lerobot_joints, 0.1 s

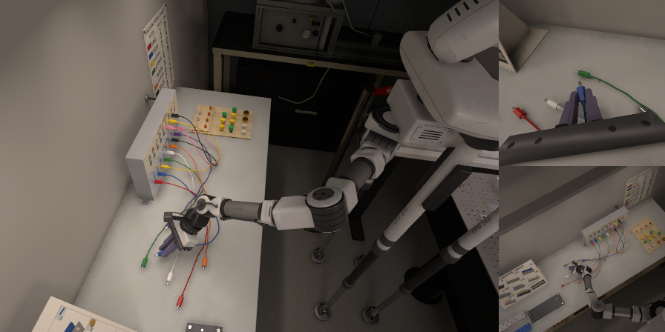R joints -60 96 121 86 135 45 -89, 883 304 851, 59 39 -71, 55 -84 -1, 15. Torso joints 679. Base. Camera 646 717 1760, 0 -67 -74, -99 -9 9
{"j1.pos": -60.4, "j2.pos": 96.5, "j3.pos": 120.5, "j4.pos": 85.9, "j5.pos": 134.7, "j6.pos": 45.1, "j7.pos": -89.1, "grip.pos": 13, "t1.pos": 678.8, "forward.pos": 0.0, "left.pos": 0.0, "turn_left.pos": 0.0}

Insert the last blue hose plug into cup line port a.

{"j1.pos": -60.0, "j2.pos": 100.6, "j3.pos": 119.1, "j4.pos": 91.7, "j5.pos": 132.7, "j6.pos": 45.5, "j7.pos": -88.1, "grip.pos": 0, "t1.pos": 679.0, "forward.pos": 0.0, "left.pos": 0.0, "turn_left.pos": 0.0}
